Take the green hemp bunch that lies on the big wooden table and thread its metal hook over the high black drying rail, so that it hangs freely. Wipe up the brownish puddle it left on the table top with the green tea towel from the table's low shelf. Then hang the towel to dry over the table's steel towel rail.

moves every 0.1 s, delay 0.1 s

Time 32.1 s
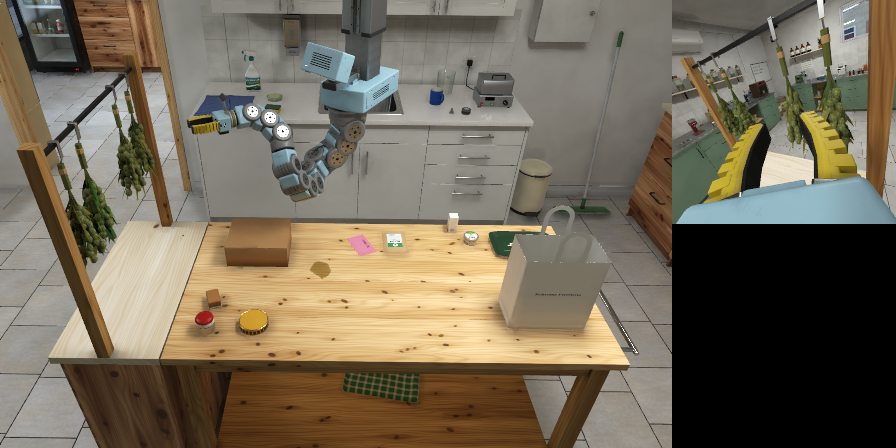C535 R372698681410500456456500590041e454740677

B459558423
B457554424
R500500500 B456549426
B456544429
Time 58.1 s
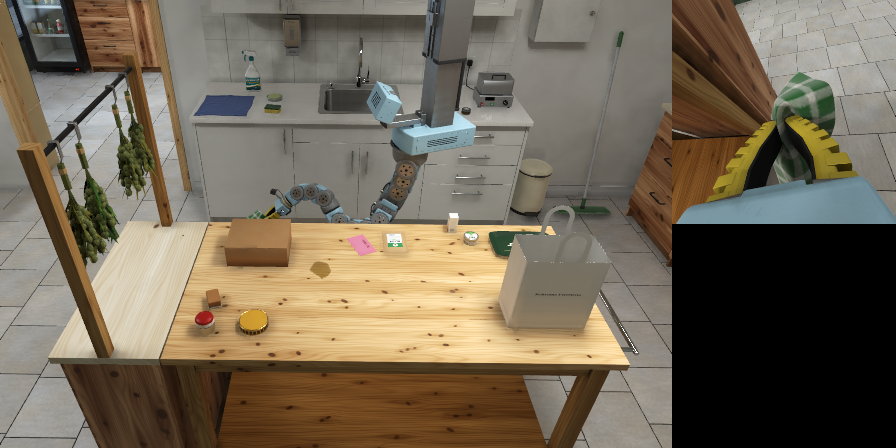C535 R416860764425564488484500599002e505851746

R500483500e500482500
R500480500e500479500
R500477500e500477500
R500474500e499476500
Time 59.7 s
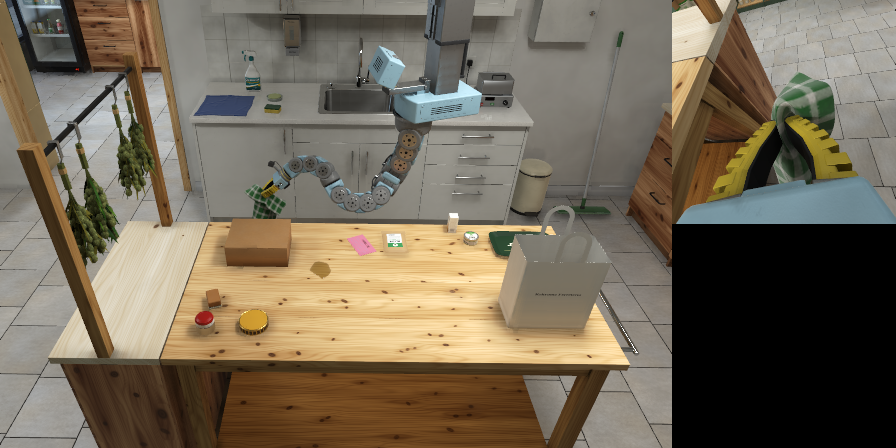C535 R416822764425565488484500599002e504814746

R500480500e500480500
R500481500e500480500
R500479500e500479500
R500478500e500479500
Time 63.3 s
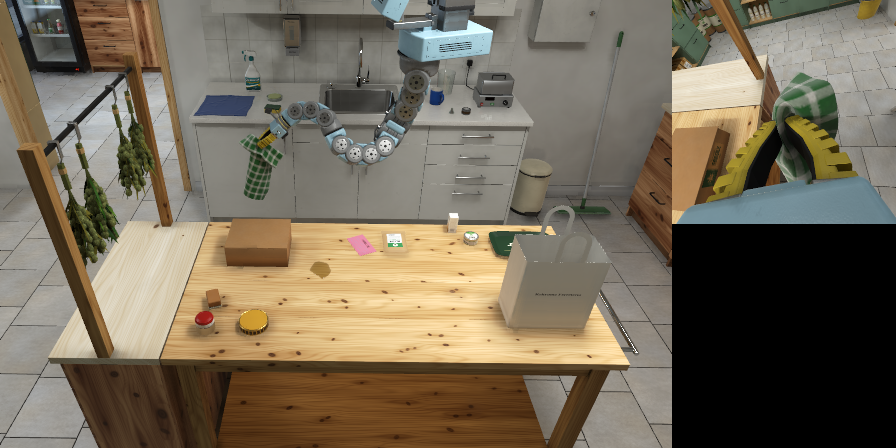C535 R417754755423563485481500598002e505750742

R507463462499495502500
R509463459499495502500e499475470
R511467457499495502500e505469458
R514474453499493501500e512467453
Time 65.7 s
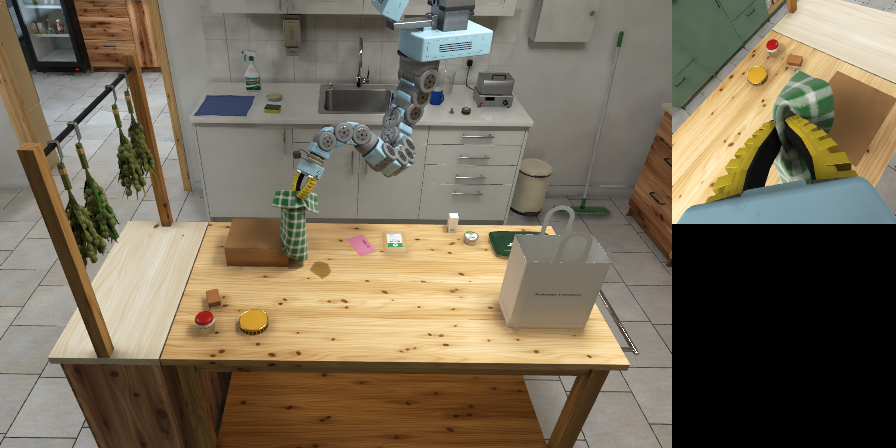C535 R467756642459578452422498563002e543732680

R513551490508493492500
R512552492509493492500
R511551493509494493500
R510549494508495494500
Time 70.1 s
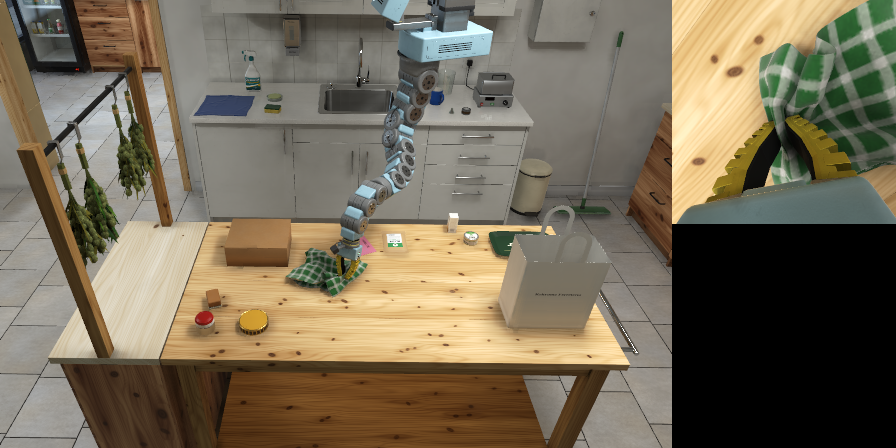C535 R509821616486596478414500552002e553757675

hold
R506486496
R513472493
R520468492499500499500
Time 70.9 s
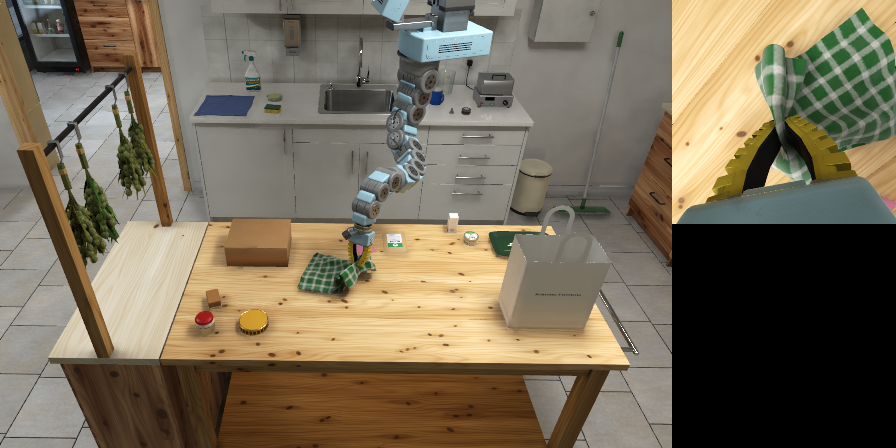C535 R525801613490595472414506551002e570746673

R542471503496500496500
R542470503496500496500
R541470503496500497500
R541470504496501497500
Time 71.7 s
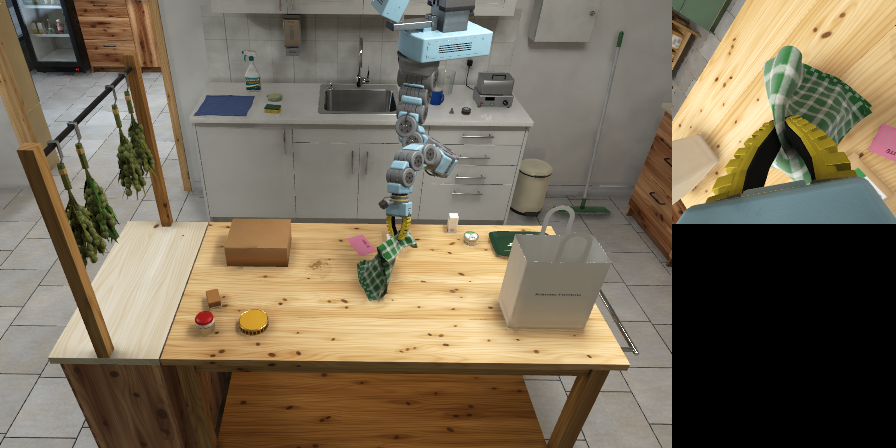C535 R559775617500590457416523550002e602733678

R538469505495500496500
R539468505495500496500
R539467506495500496500
R540468507495500496500
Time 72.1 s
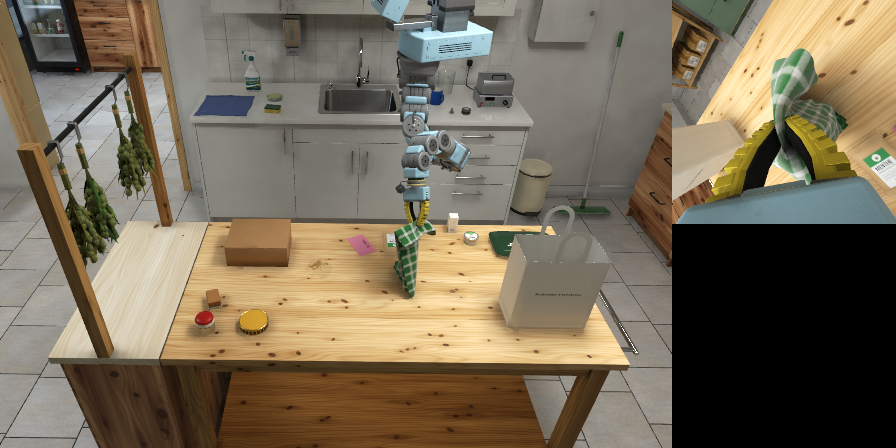C535 R574762619504587450418531547002e613728682

R538469507495500496500
R527477504497500497500
R511491501
hold
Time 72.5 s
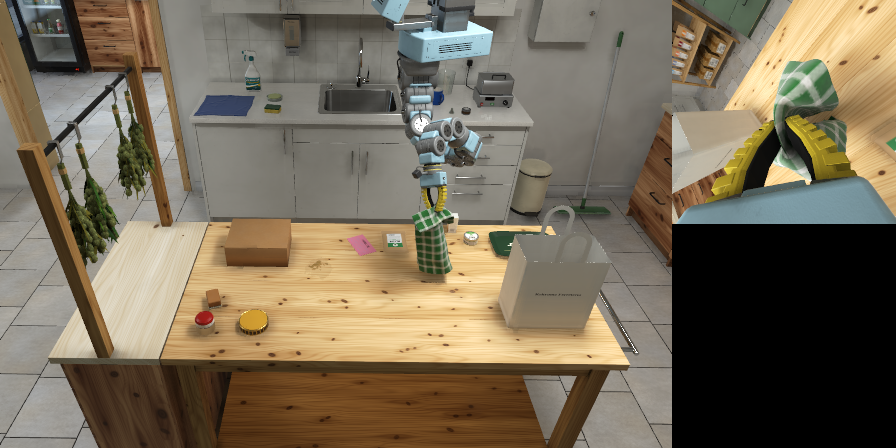C535 R587751622508583445419538546002e625720687

R501500500
hold
hold
hold
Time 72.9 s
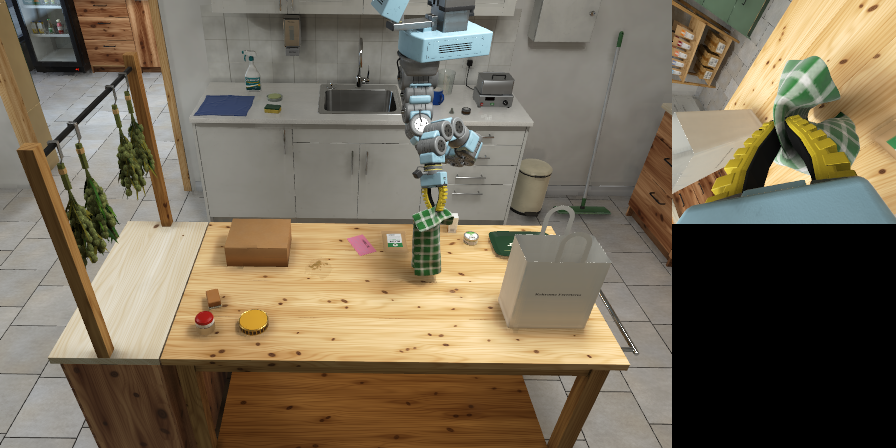C535 R587751622508583445419538546002e625720687

hold
hold
hold
hold
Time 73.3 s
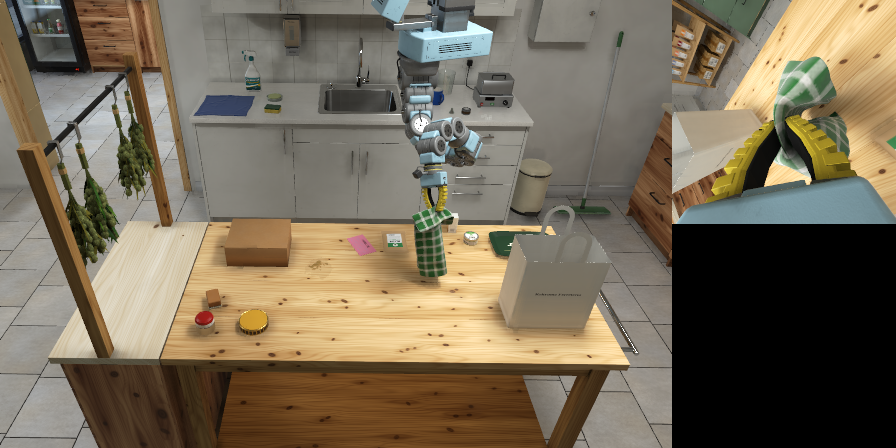C535 R587751622508583445419538546002e625720687

hold
hold
hold
hold
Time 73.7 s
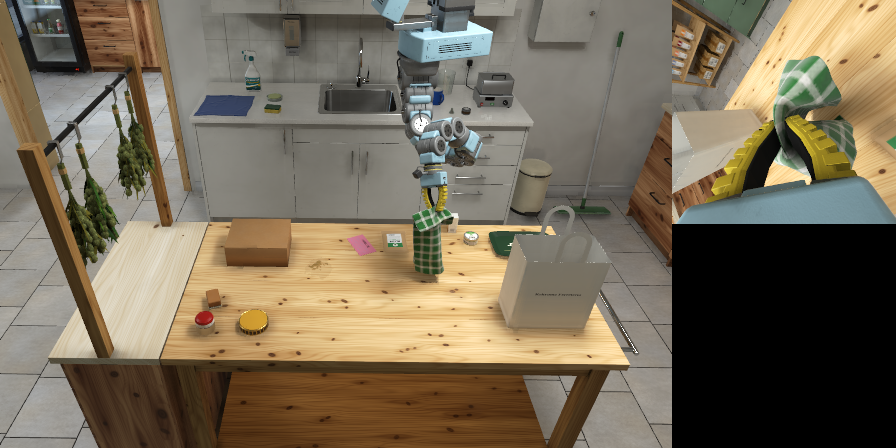C535 R587751622508583445419538546002e625720687

hold
hold
hold
hold
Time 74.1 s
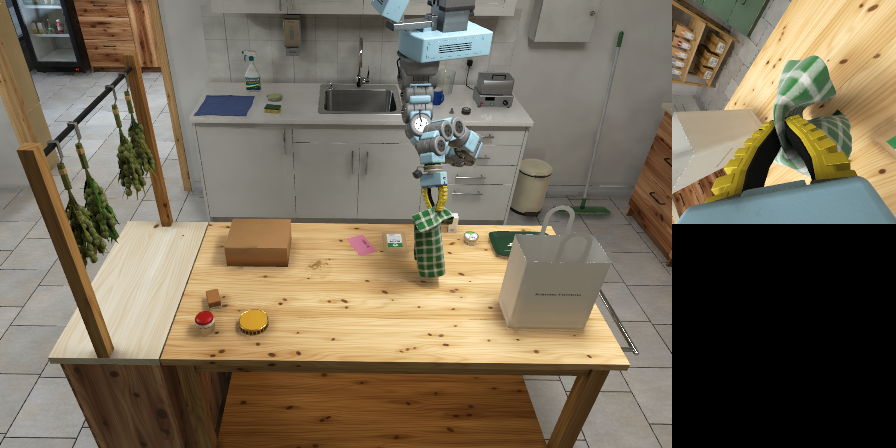C535 R587751622508583445419538546002e625720687

hold
hold
hold
hold
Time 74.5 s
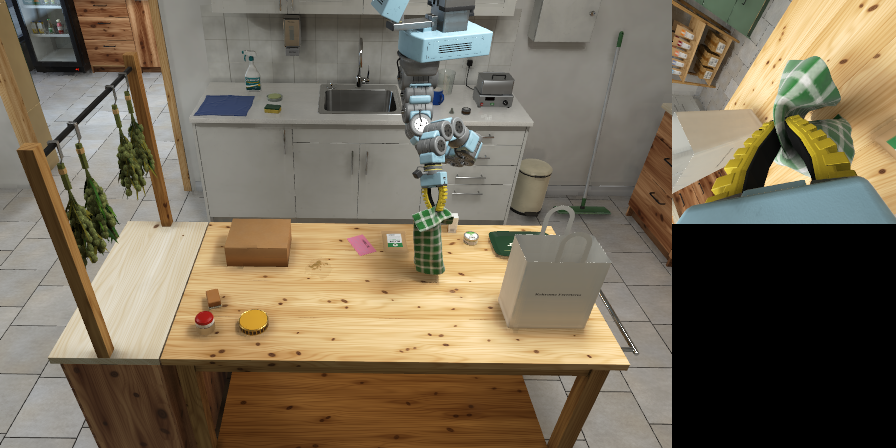C535 R587751622508583445419538546002e625720687

hold
hold
hold
hold
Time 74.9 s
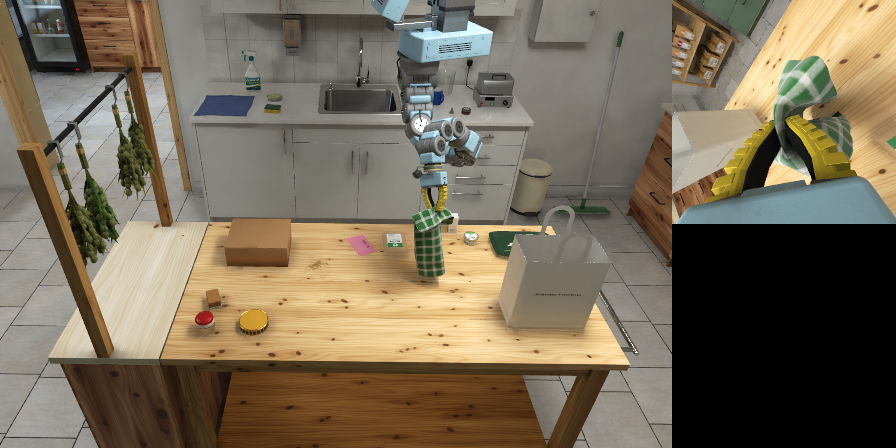C535 R587751622508583445419538546002e625720687

hold
hold
hold
hold
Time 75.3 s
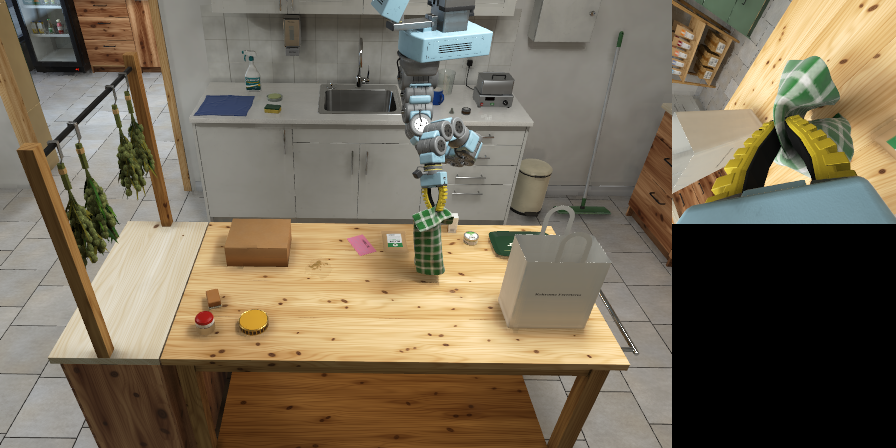C535 R587751622508583445419538546002e625720687

hold
hold
hold
hold
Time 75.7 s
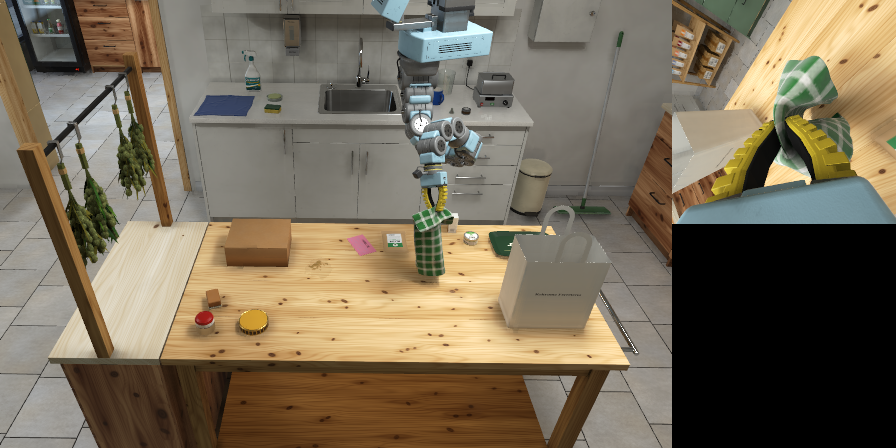C535 R587751622508583445419538546002e625720687

hold
hold
hold
hold
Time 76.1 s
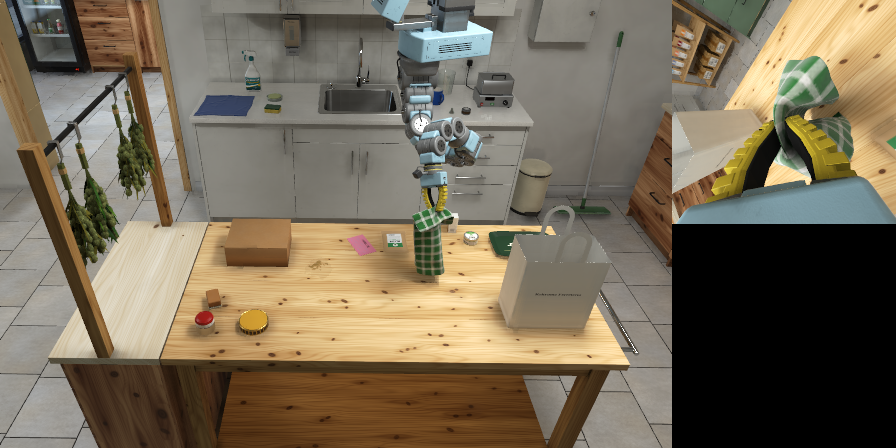C535 R587751622508583445419538546002e625720687

hold
hold
hold
hold
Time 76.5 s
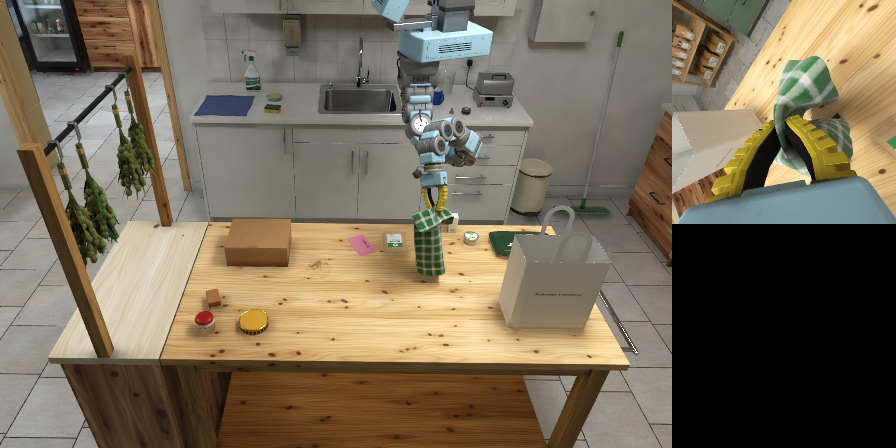C535 R587751622508583445419538546002e625720687

hold
hold
hold
hold
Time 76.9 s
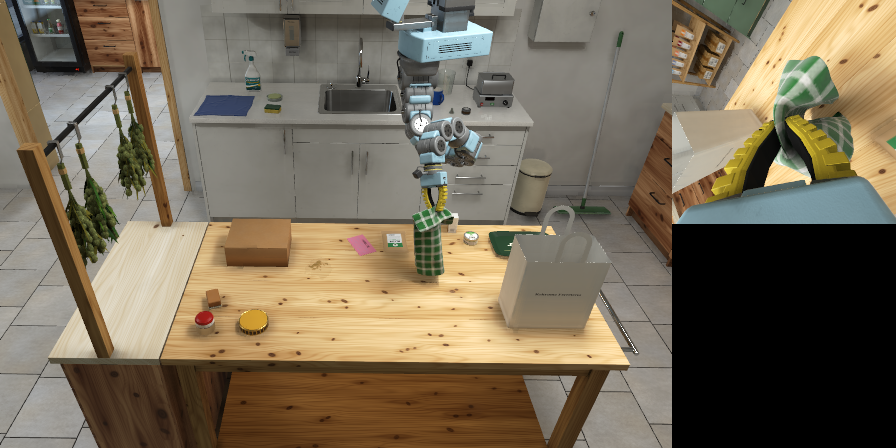C535 R587751622508583445419538546002e625720687

hold
hold
hold
R479502492501500501500
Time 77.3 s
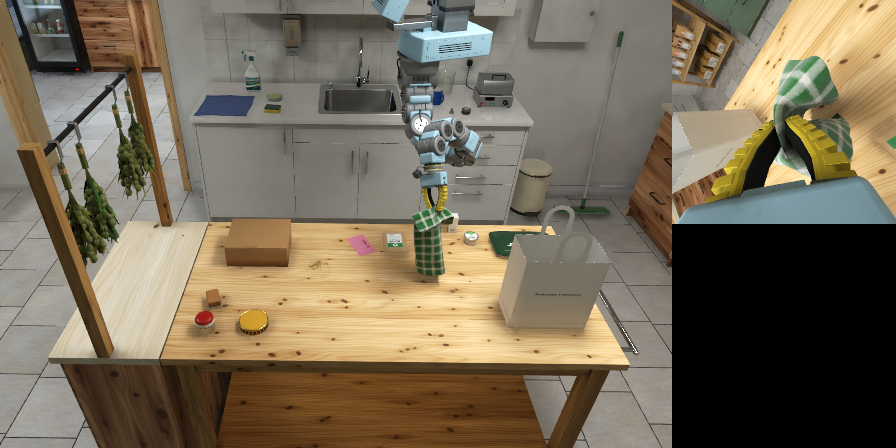C535 R587751622508583445419538546002e625720687

R458504484503500502500
R448504481504500503500
R451506482504499503500
R450508483504499503500
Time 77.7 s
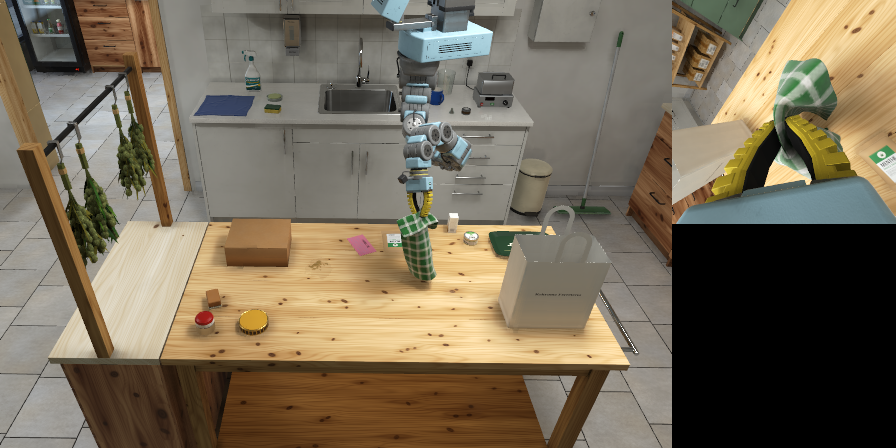C535 R571753615505586449418532547002e612722678

R450511486504500503500
R451516490504500503500
R452522495503500504500
R456528499503500505500
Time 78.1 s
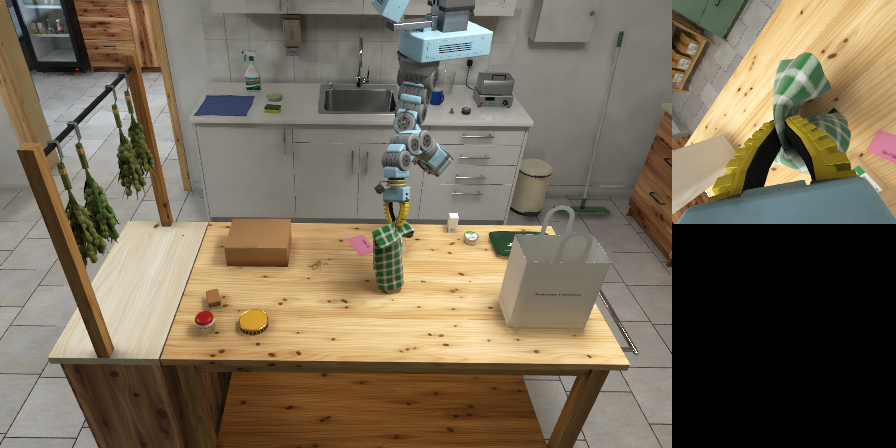C535 R547761609500590457416524549002e587727669

R459533503504500505500
R461535506504500504500
R463536509503500505500
R466538510502500505500
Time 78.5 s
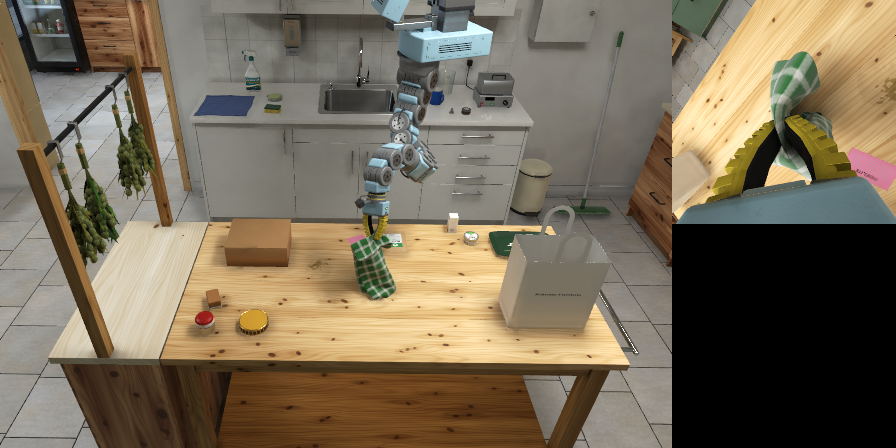C535 R531774611495592462415516551002e577734669

R468541512503500505500
R467541513503500505500e484520510
R468539512503500505500e482520509
R470537512503500504500e481522509
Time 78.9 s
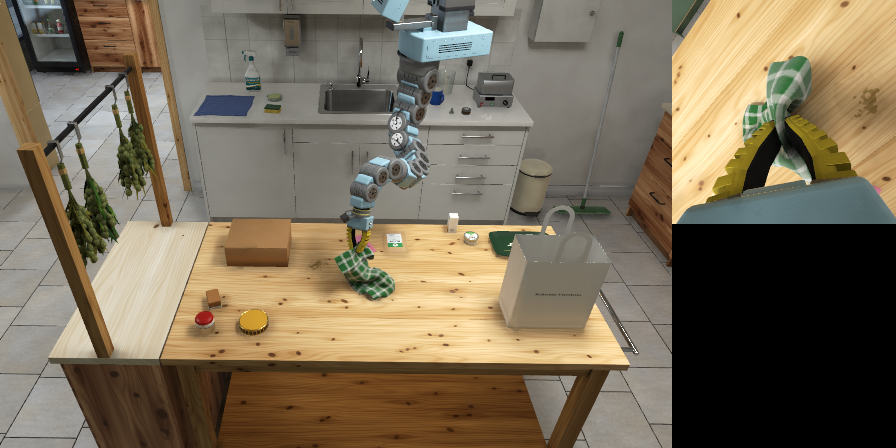C535 R516794617488594468414506551002e566747673

R470537513503500504500
R475534513503499502500
R479529512502500501500
R480527512502500500500
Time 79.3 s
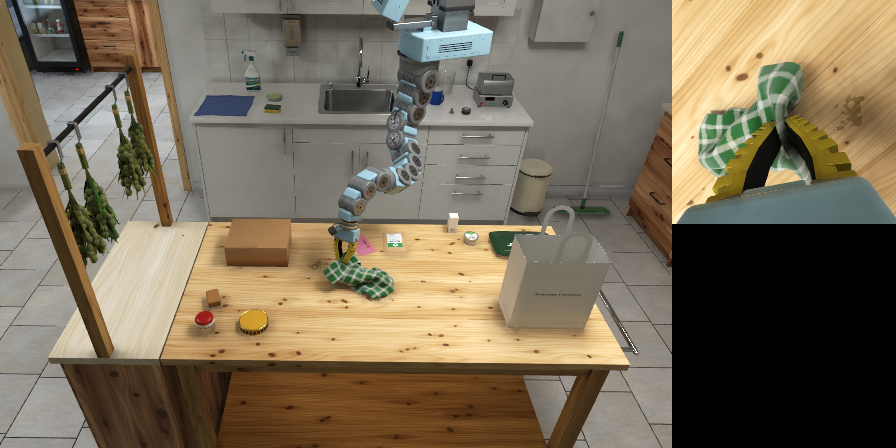C535 R505808621485595473414501551002e559753676

R482528513503500499500
R482527514503500498500
R483525512502500498500
R489516508
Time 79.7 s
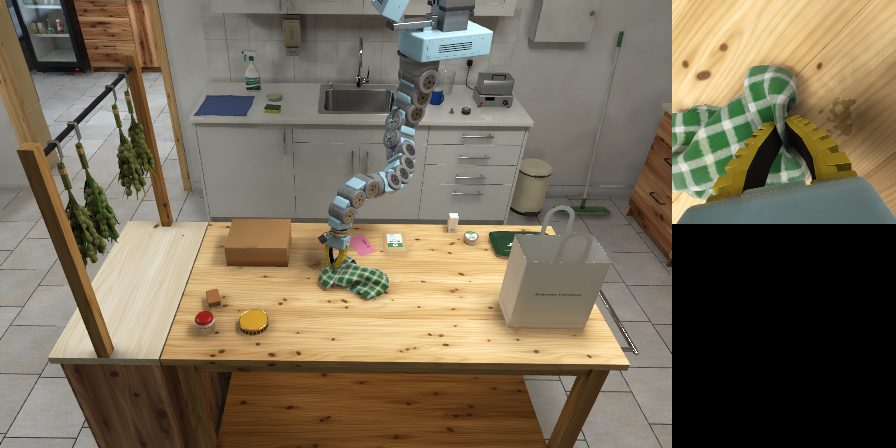C535 R497819627487596477414501551002e550759679

hold
R500502501
hold
hold
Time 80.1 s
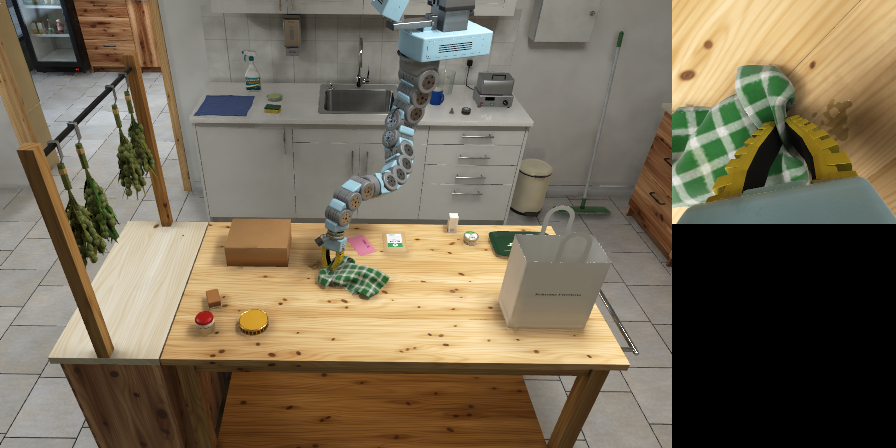C535 R495822628487596477414501551002e546761681

hold
hold
R499501502
R490501506
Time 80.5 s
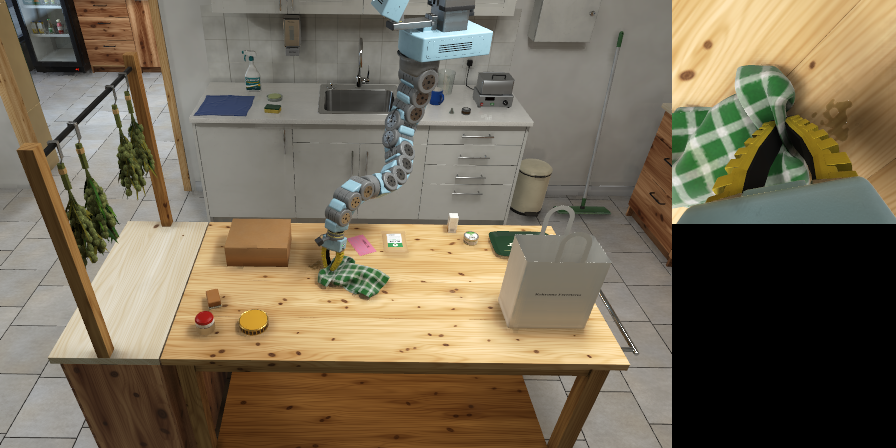C535 R495822628487596477414501551002e546761681

R480501510
R475501512
R475501511
R476500511
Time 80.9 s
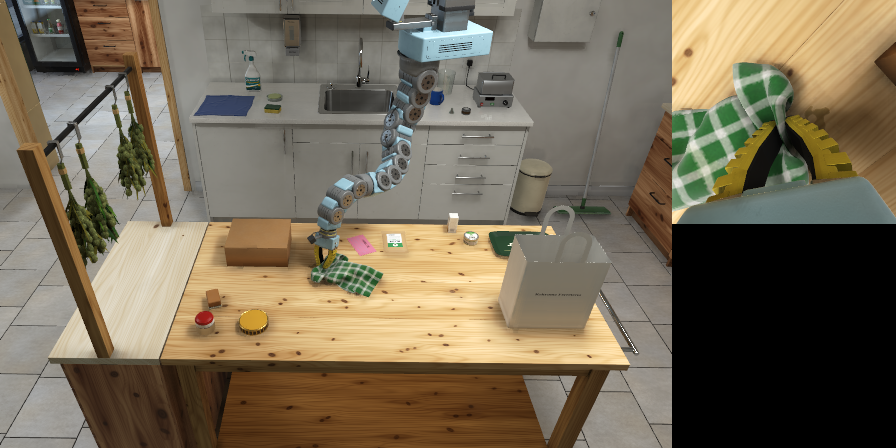C535 R487822632487597477414501551003e541761683

R475500512
R476502512
R476502512
R479501513
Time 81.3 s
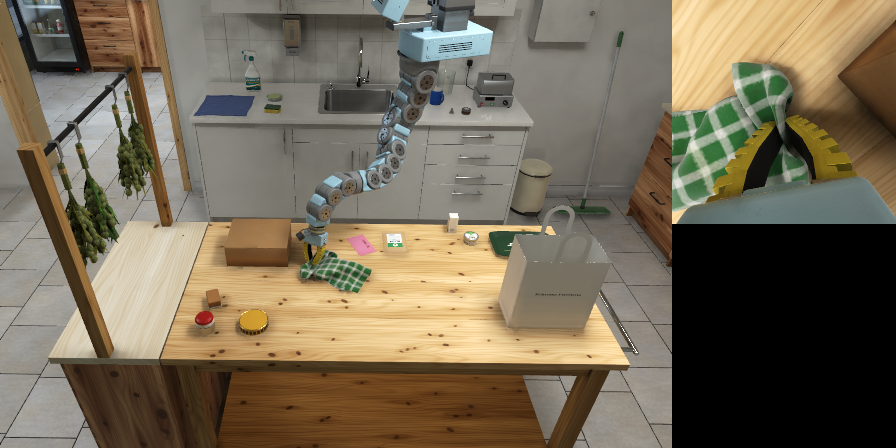C535 R476822637487597477414501551003e531760686

R483501515
R494501518
R507501518
R517504513
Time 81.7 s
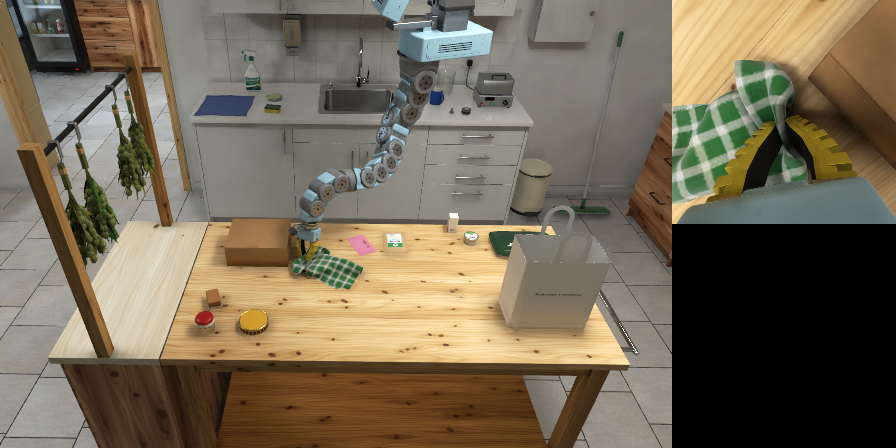C535 R471822644487596477414501551002e527761690

R520503506
R523503497
R525503489
R524502485
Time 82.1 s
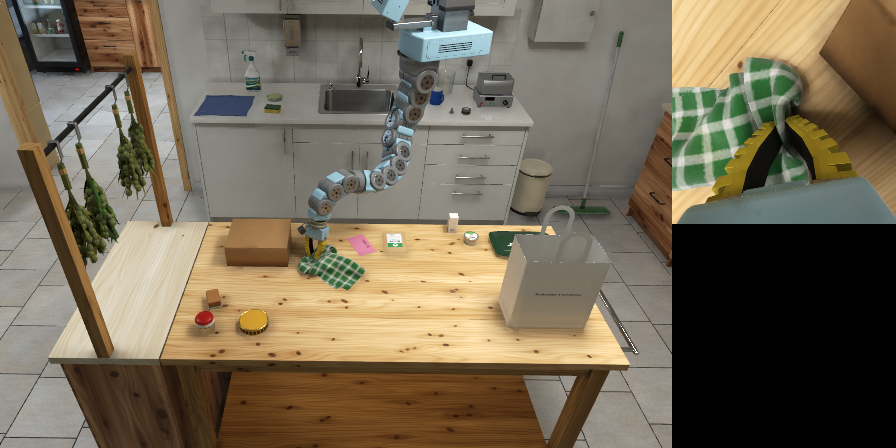C535 R480822645487596477414501551002e536764690

R525502484501499500500
R525502484
R525502483
R524502484
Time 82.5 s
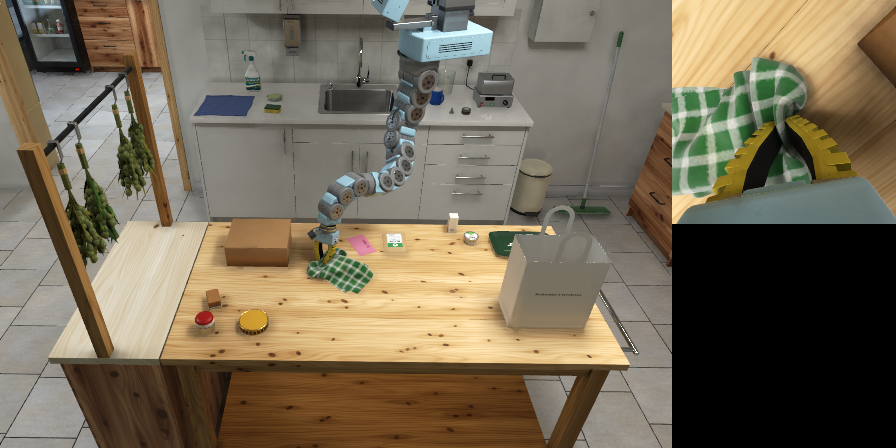C535 R491823638487597477414500551002e546764685

R522502485
R515501490
hold
hold
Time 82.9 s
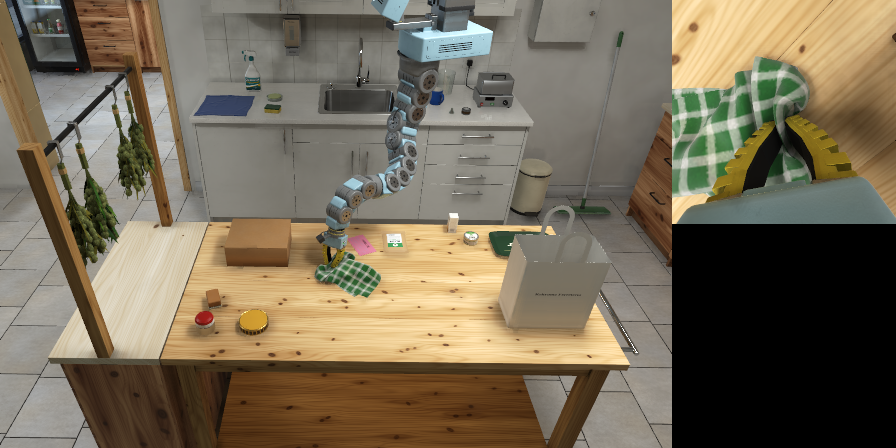C535 R496823634487597478414500551002e550763683

hold
hold
R504483496
R509467491
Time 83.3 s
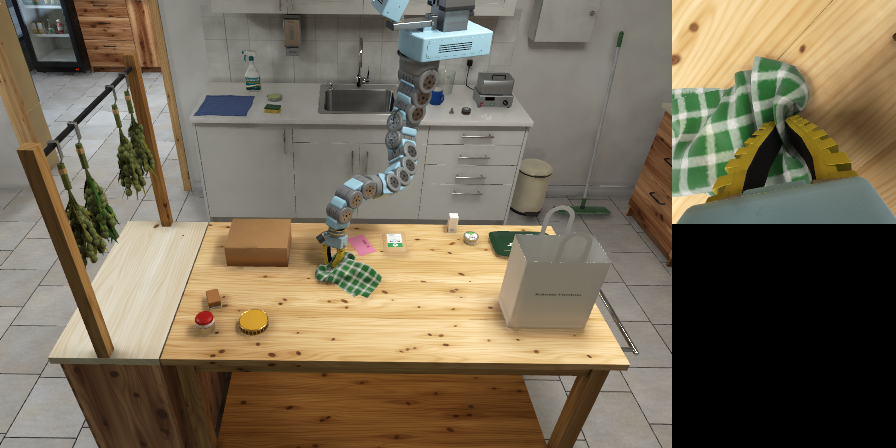C535 R496822634487597478414500551002e550763683

R514461487
R517462488499500499500
R527464488498501498500e522476487
R535466488497501497500e531473489
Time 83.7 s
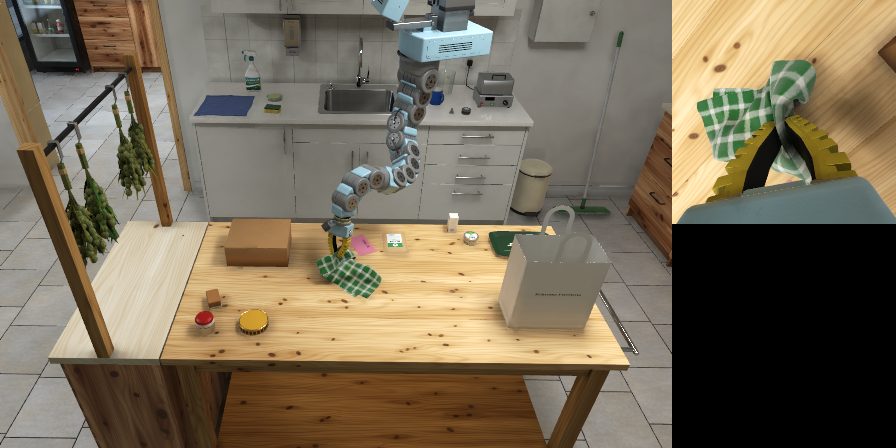C535 R503805629487596476414502551002e555756679

R541468488496500497500e534477492
R542471489496500497500e534480494
R543472490497500496500
R543472490497500496500
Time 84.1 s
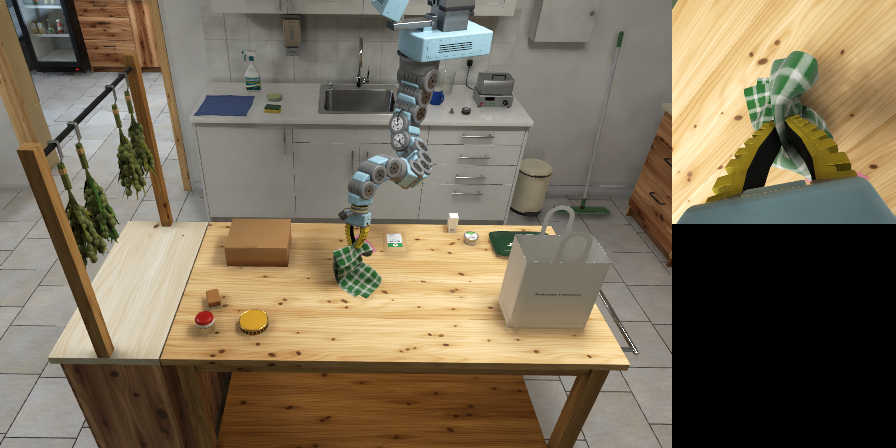C535 R520792625491595469415509551002e570746675

R543472490496500497500e533486499
R545472491496500497500e532488499
R545473493496500496500e534484502
R545473494495501496500e534482503
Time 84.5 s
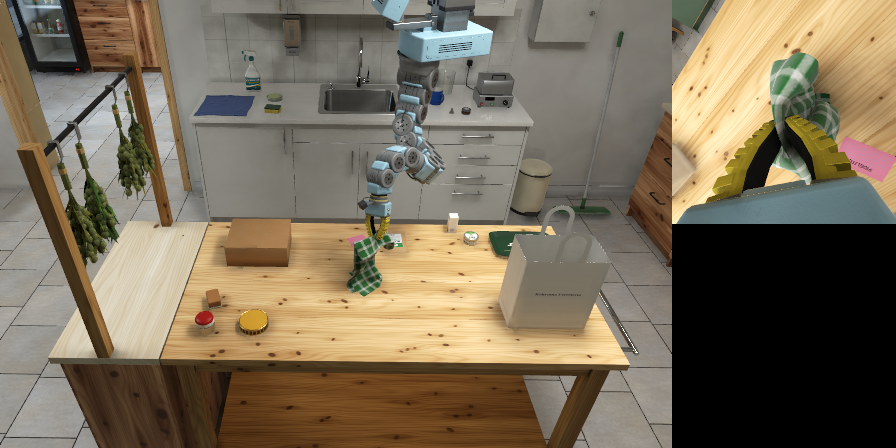C535 R539779621496593463415516550002e584739675

R546474495496500496500
R545473496495500496500
R545474499495501496500
R547476501495501496500
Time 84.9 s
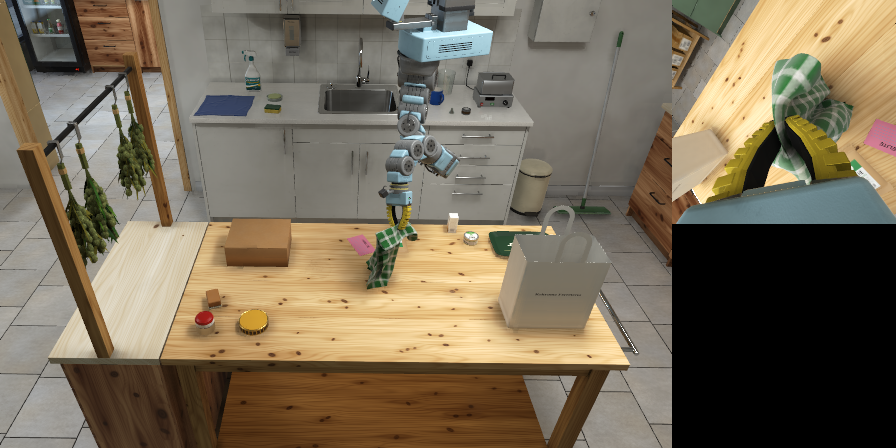C535 R558767619500589455416525549002e600731677

R547476502495500496500
R547476503495500496500
R547476504495500496500
R544478504495500496500e534483518
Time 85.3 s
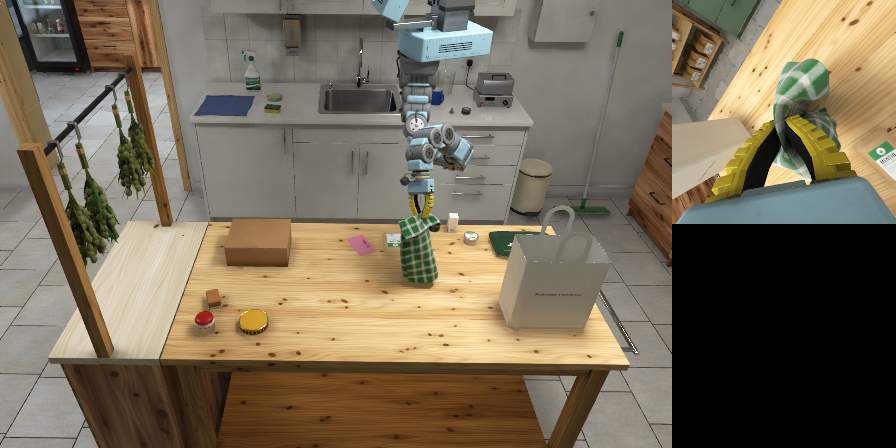C535 R578756621505585448419534547002e616725682

R528487502
R510496501
hold
R500500500500500499500
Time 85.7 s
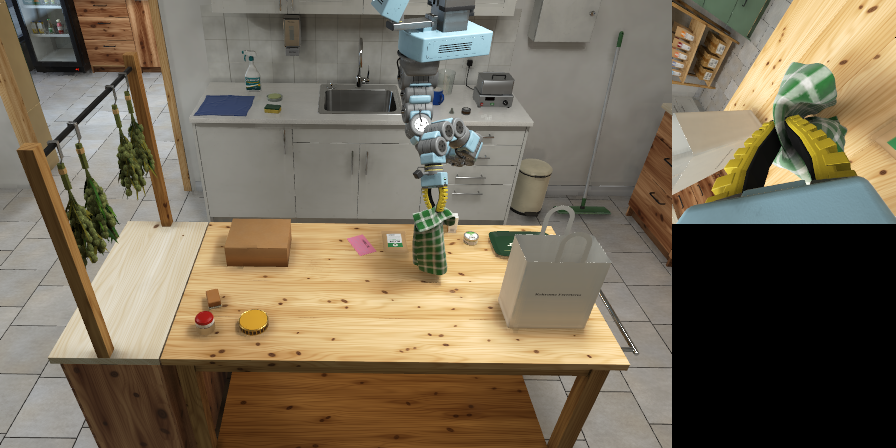C535 R587751621507583445419537546002e625720687

hold
hold
hold
hold
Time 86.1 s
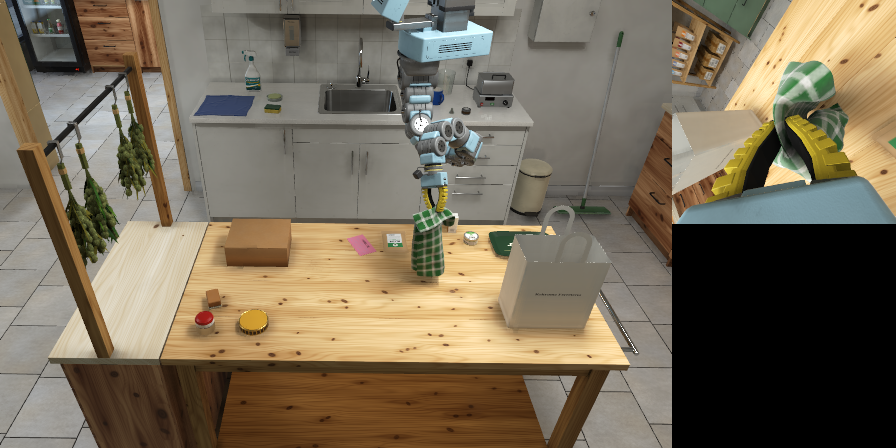C535 R587752621508583445420538546002e625720687

hold
hold
hold
hold
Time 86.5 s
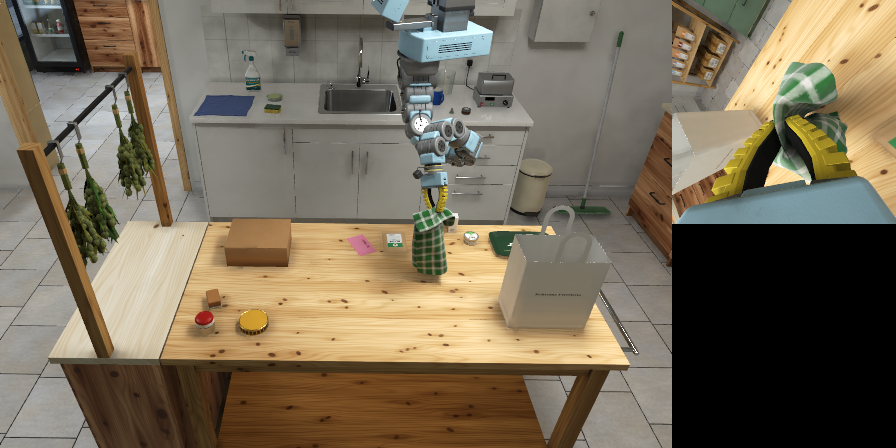C535 R587752621508583445420538546002e625720687

hold
hold
hold
hold
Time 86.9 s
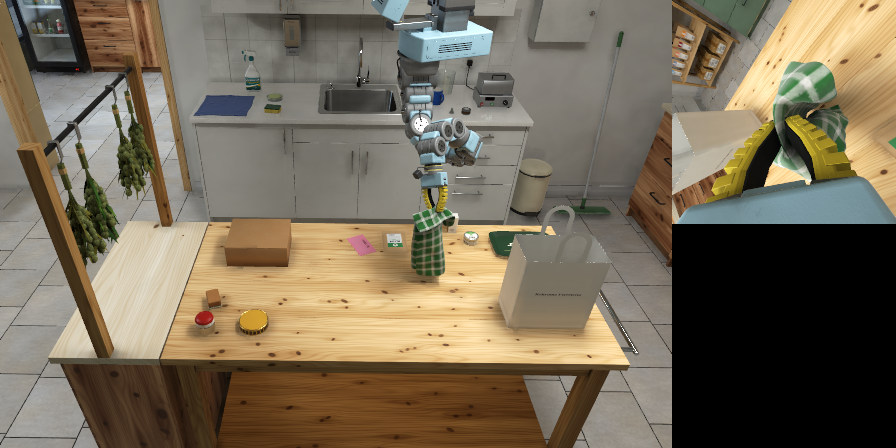C535 R587752621508583445420538546002e625720687

hold
hold
hold
hold
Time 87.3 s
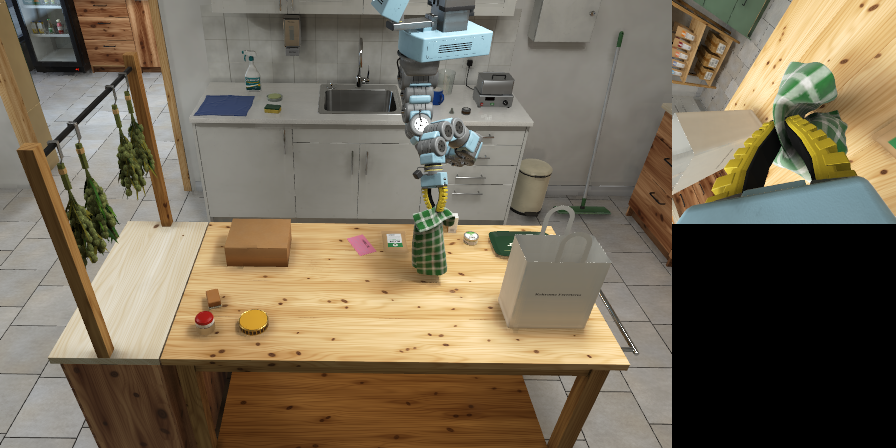C535 R587752621508583445420538546002e625720687

hold
hold
hold
hold
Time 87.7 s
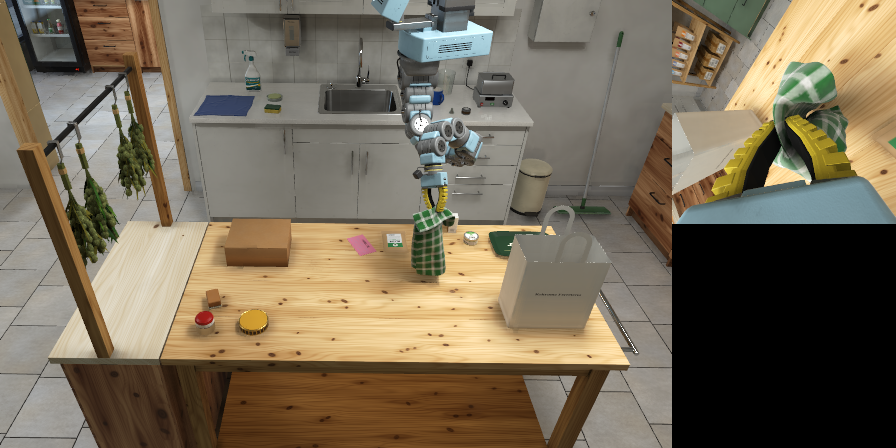C535 R587752621508583445420538546002e625720687

hold
hold
hold
hold
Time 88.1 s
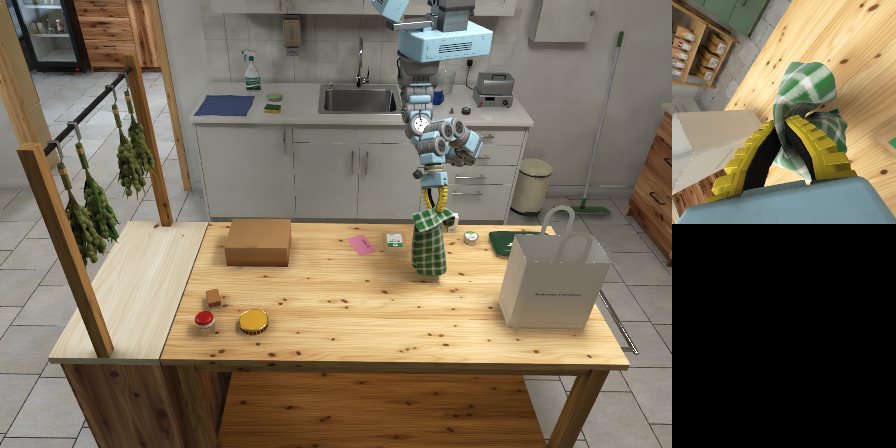C535 R587752621508583445420538546002e625720687

hold
hold
hold
hold
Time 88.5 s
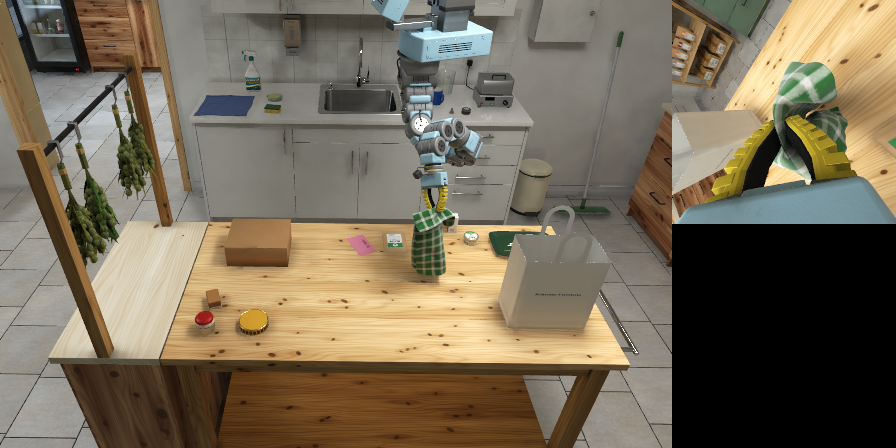C535 R587752621508583445420538546002e625720687

B496502505
B487506516
B475510529
B464514540
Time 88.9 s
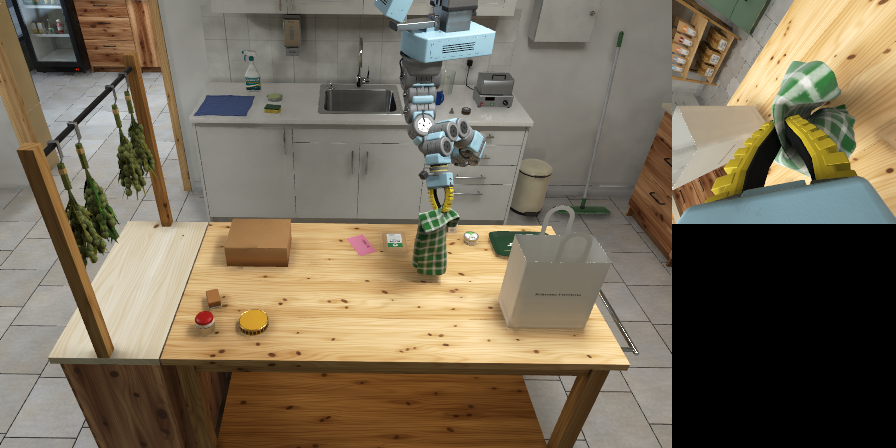C535 R596751620510583445418538543002e629720687

R502500500 B456519550
B450524558
B446528563
B445532565
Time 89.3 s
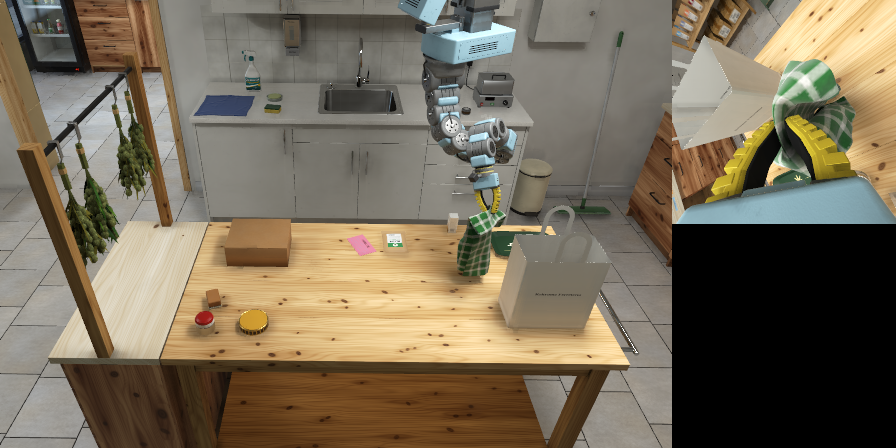C535 R642751620518583447412538530002e661720691

B448535565
B453535563
B459533557
B466530548
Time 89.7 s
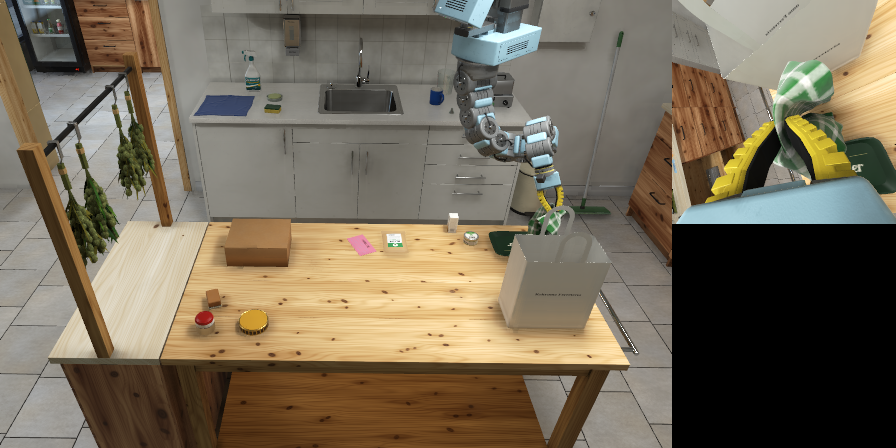C535 R697751624528583452408538512002e702720698

B474526538
B483519527
B491509515
hold
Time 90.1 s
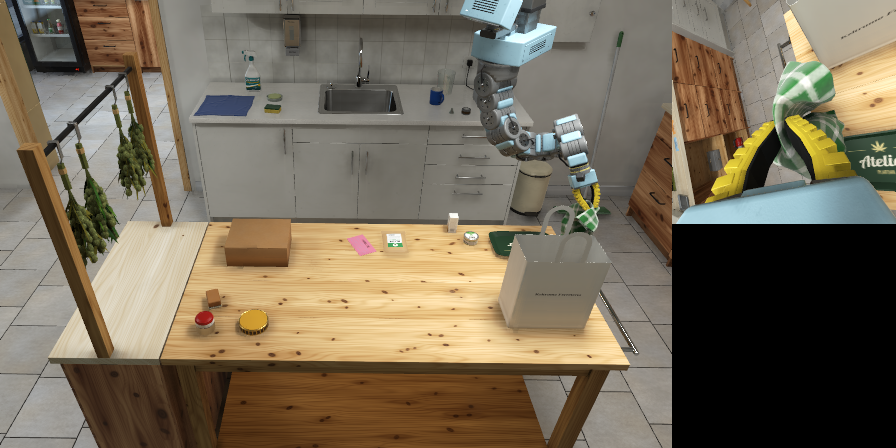C535 R727751628533583455407538502002e727720703

hold
hold
hold
hold
